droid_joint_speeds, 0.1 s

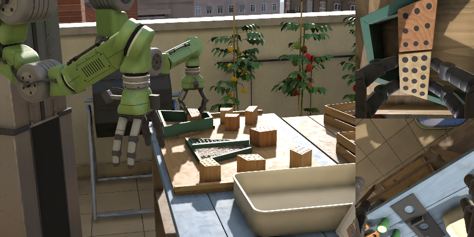R joints 6 -46 96 68 108 162 12, 397 -230 229, 0 0 -100, 0 100 0, 126, tips 18 -74 147, 18 74 147, -18 74 147, -18 -74 147. L joints 82 1 52 44 41 -121 -9, 145 660 82, 0 0 -100, -85 -53 1, 40, tips 18 27 147, 18 -28 147, -18 -28 147, -18 27 147. Torso joints 783. Base. Camera 951 -1197 613, -41 87 -27, 91 42 -3

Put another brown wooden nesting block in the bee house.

[0.00, 0.00, 0.00, 0.00, 0.00, 0.00, 0.00, 0.00, 0.000, 0.000, 0.000, 0.000, 0.000, 0.000, 0.000, 0.000, 0.000, 0.000, 0.000, 0.000, -0.01, -0.02, 0.07, 0.00, 0.04, -0.07, 0.05, 0.64, 0.000, 0.040, 0.000, 0.000, -0.034, 0.000, 0.000, -0.034, 0.000, 0.000, 0.039, 0.000, 0.000, 0.000, 0.000, 0.00]
